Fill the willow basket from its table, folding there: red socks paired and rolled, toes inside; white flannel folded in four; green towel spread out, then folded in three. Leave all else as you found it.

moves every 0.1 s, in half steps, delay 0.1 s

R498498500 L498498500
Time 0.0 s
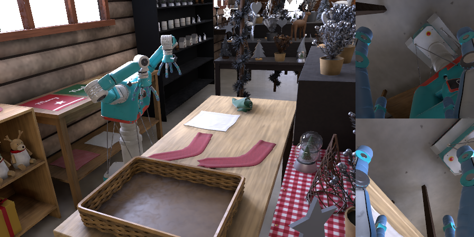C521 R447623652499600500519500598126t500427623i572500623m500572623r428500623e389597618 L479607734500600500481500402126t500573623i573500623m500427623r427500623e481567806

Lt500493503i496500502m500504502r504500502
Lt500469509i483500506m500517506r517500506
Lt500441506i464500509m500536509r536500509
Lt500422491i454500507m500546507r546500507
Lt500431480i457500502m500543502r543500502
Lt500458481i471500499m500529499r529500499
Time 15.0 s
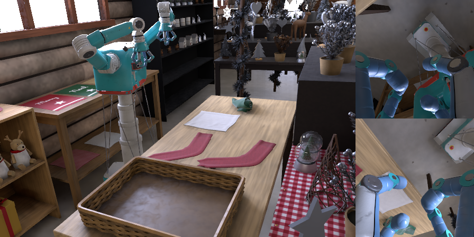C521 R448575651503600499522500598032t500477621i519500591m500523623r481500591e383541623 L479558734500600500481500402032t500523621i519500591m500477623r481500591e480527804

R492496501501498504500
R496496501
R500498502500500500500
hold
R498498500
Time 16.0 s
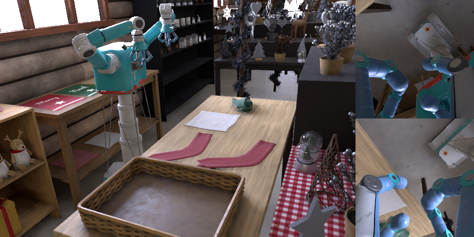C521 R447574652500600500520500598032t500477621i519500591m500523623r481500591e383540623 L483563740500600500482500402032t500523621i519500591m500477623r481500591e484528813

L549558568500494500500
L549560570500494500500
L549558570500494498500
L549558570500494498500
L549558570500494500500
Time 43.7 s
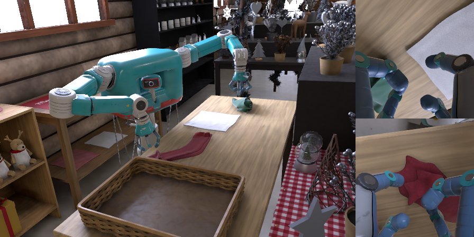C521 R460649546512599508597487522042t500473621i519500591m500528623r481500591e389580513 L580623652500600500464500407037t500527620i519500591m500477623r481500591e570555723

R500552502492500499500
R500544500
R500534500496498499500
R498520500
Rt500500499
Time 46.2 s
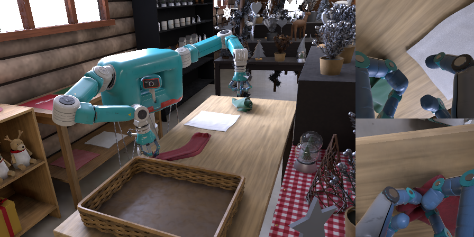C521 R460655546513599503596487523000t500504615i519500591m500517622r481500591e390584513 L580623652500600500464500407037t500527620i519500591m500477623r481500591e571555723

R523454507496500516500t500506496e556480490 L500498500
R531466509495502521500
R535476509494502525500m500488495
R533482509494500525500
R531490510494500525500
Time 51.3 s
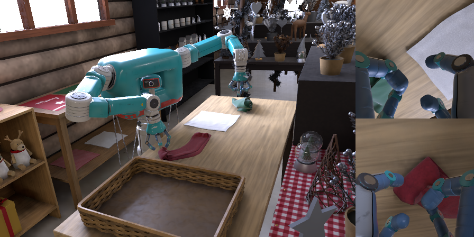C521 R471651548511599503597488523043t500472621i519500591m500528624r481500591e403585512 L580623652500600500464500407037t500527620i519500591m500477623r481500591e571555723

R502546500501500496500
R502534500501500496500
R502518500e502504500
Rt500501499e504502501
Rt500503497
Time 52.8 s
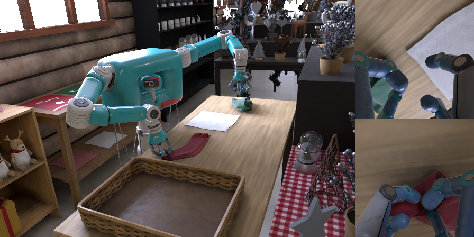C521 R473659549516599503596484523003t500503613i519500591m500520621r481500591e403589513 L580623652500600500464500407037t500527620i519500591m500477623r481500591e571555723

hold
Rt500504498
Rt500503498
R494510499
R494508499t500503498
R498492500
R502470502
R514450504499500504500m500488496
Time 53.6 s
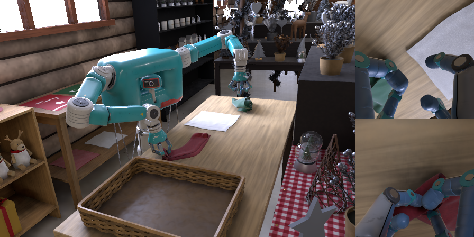C521 R473657548515599503596485523000t500506613i519500591m500520622r481500591e403587512 L580623652500600500464500407037t500527620i519500591m500477623r481500591e571555723

R521438507499500508500m500487495
R533444511496500516500
R543458512495500523500m500487494
R547468513494500527500t500504497m500487494
R547472513492500527500
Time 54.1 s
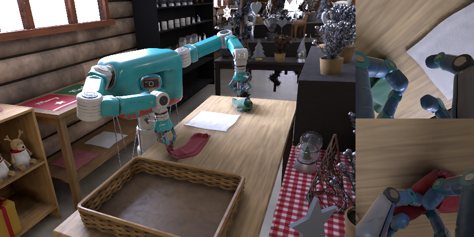C521 R481644550501600501597499523000t500506613i519500591m500519623r481500591e421582513 L580623652500600500464500407037t500527620i519500591m500477623r481500591e571555723

R543484512492500527500
R541496510494502527500
R541504510494502527500m500487494
R537510511492500525500
R533516511493498523500
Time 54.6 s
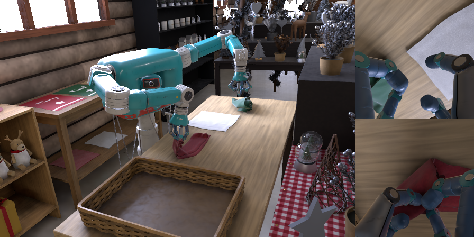C521 R492643553475597494594526522000t500505614i519500591m500519623r481500591e445581522 L580623652500600500464500407037t500527620i519500591m500477623r481500591e571555723

R527524508495500521500
R519528507495500520500
R511528506496500516500e534504529
R506518503497500508500m500487494e522496517
hold
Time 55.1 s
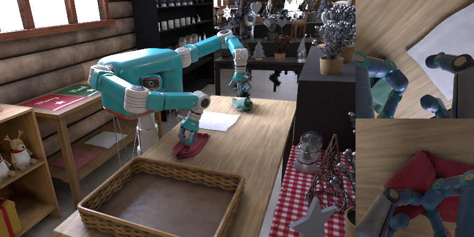C521 R498650554458590490588544521000t500505614i519500591m500519623r481500591e456583531 L580623652500600500464500407037t500527620i519500591m500477623r481500591e571555723

hold
hold
hold
Rt500485506m500509500
Rt500488503
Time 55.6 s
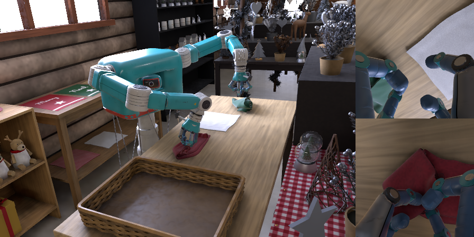C521 R498650554458590490588543521000t500505614i519500591m500519623r481500591e456583531 L580623652500600500464500407037t500527620i519500591m500477623r481500591e571555723

Rt500488503
Rt500488501m500506501
Rt500487502
Rt500486502
Rt500486502
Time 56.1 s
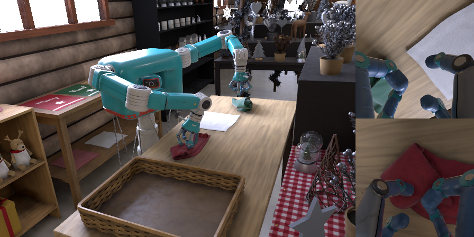C521 R498650554458590490588543521030t500484619i519500591m500528623r481500591e456583531 L580623652500600500464500407037t500527620i519500591m500477623r481500591e571555723

hold
Rt500494501
Rt500498501
hold
hold
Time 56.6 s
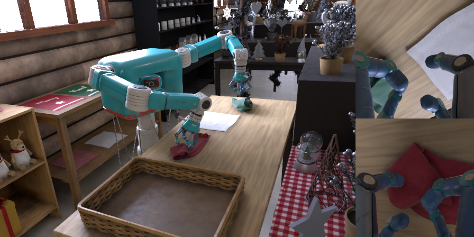C521 R498650554458590490588543521042t500473620i519500591m500528623r481500591e456583531 L580623652500600500464500407037t500527620i519500591m500477623r481500591e571555723

R504492503501500494500
R508488503504500488500
R508486503504500484500
R508486503504500484500
R510486503504500484500
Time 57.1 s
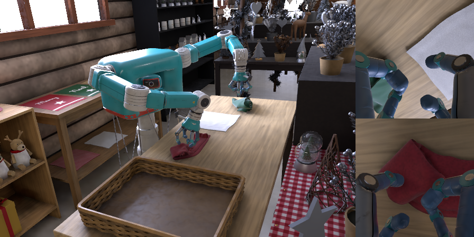C521 R500648555466594492591535522042t500473621i519500591m500528623r481500591e453582528 L580623652500600500464500407037t500527620i519500591m500477623r481500591e571555723

R510484503505500482500
R506476501505500477500
R500468500506500471500
R490466499507500467500
R474468496509500467500
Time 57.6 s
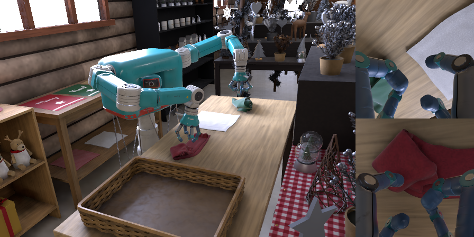C521 R502643555487599497596513523042t500473621i519500591m500528623r481500591e443579521 L580623652500600500464500407037t500527620i519500591m500477623r481500591e571555723

R445478488508500471500
R422490481505500477500
R428496484504500484500
R447498490503500490500
R474498496501500496500
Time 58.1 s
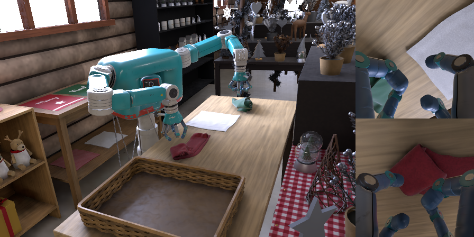C521 R487639552510599502597490523042t500473621i519500591m500528623r481500591e419579513 L580623652500600500464500407037t500527620i519500591m500477623r481500591e571555723

R492498499
hold
hold
R500514500500500498500
R500532500501500496500
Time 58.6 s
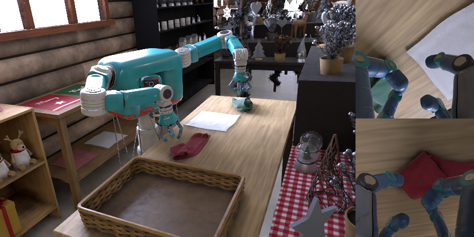C521 R485640551511599502597489523042t500473621i519500591m500528623r481500591e418579512 L580623652500600500464500407037t500527620i519500591m500477623r481500591e571555723

R498546498501500496500e494522501
R500550498501500494500
R500552498501500494500
R498552500501500494500
R500544500
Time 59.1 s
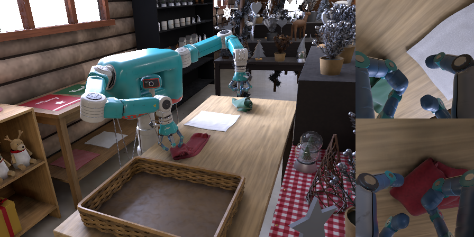C521 R485653551515599503596484523042t500473621i519500591m500528623r481500591e415587513 L580623652500600500464500407037t500527620i519500591m500477623r481500591e571555723

R500534500501500496500
R500518500
R498510500t500500499
Rt500501497
Rt500501497
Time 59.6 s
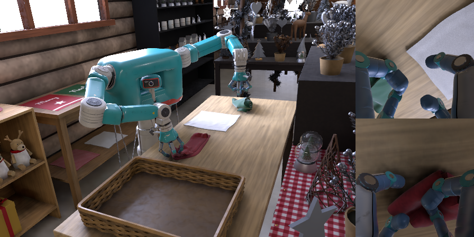C521 R486659551518598504596481523040t500475618i519500591m500528622r481500591e415590513 L580623652500600500464500407037t500527620i519500591m500477623r481500591e571555723

Rt500501498m500493501
Rt500510503
Rt500507506m500489498
Rt500511503m500488497
Rt500518494m500488496
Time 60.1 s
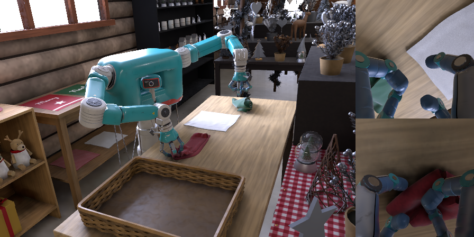C521 R486658551519598504595480523028t500482621i519500591m500523622r481500591e415590513 L580623652500600500464500407037t500527620i519500591m500477623r481500591e571555723

Rt500522489m500489497
Rm500490497
Rt500510493m500490498
hold
hold
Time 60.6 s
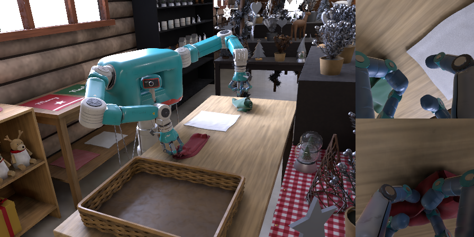C521 R486659551519598504595481523005t500500614i519500591m500518621r481500591e415590513 L580623652500600500464500407037t500527620i519500591m500477623r481500591e571555723

R500488500m500489497
R506468503499500506500
R514452504499500506500m500488496
R519442507499498506500m500488495
R525446508497490508500m500487495
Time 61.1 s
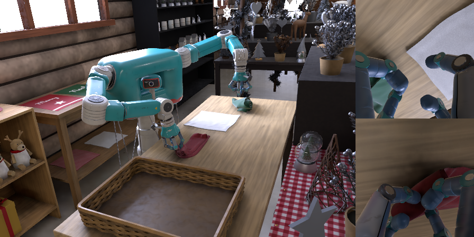C521 R489650552515599504596484523003t500501614i519500591m500517622r481500591e419585513 L580623652500600500464500407037t500527620i519500591m500477623r481500591e571555723

R531454509494480511500m500487494
R535464509494472515500
R537470511493468517500m500487494
R537474511494468515500
R537474511496468516500
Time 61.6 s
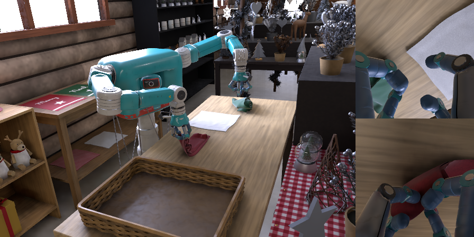C521 R499640554500600500587500550002t500500614i519500591m500516622r481500591e435579517 L580623652500600500464500407037t500527620i519500591m500477623r481500591e571555723

R534478513496468516500
R532480517494468515500
R527488522490468513500
R522496529487468508500
R518502533485470506500e546488533
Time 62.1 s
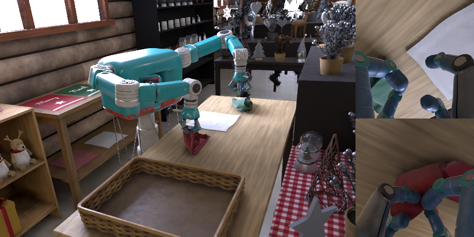C521 R506638559490599492569513571002t500500614i519500591m500516622r481500591e450576525 L580623652500600500464500407037t500527620i519500591m500477623r481500591e571555723

R513506534485470506500e546490535
R513508536485472506500
R513508536485472506500
R513506536485470508500
R511508538484472510500
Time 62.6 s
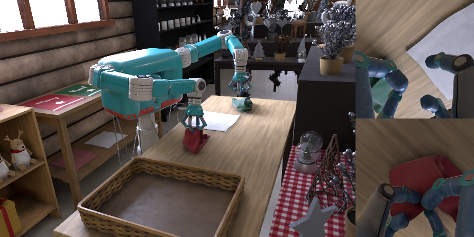C521 R510640568488596475545528585002t500500614i519500591m500516622r481500591e462574536 L580623652500600500464500407037t500527620i519500591m500477623r481500591e571555723

R509520534484480510500
R510528528485488508500
R507532521485494506500
R504532517487498504500
R503520510
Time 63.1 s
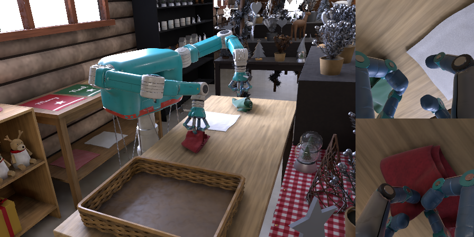C521 R512648574484590460533543584002t500500614i519500591m500516622r481500591e471578547 L580623652500600500464500407037t500527620i519500591m500477623r481500591e571555723

hold
R498498500500500500500
hold
Rt500509494m500494498
R500496502t500499504m500509501
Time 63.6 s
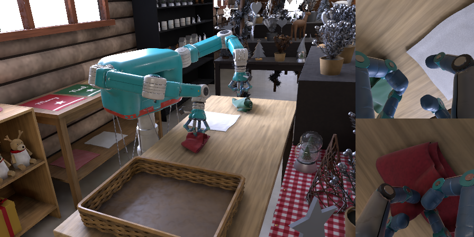C521 R512649574484590460533543584002t500500614i519500591m500516622r481500591e471578548 L580623652500600500464500407037t500527620i519500591m500477623r481500591e571555723

Rt500486505
Rt500486504m500508500
Rt500488502m500506500
Rt500487502
Rt500486502m500503500
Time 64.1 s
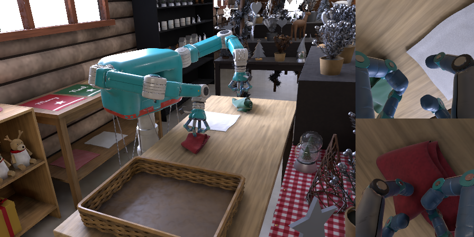C521 R512649574484590460533543584027t500486618i519500591m500527623r481500591e471578548 L580623652500600500464500407037t500527620i519500591m500477623r481500591e571555723

Rt500487502
Rt500492501
hold
hold
R501494504506500499500
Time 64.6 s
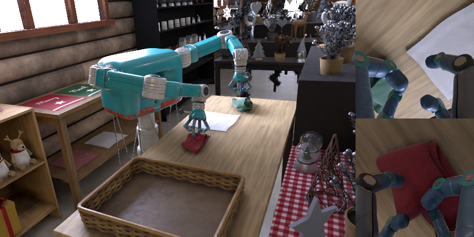C521 R512649574484590460533543584042t500473620i519500591m500528623r481500591e471578548 L580623652500600500464500407037t500527620i519500591m500477623r481500591e571555723

R503488508511500495500
R503486510515500494500
R503486510515500494500
R503484510517500492500
R503482510519500493500
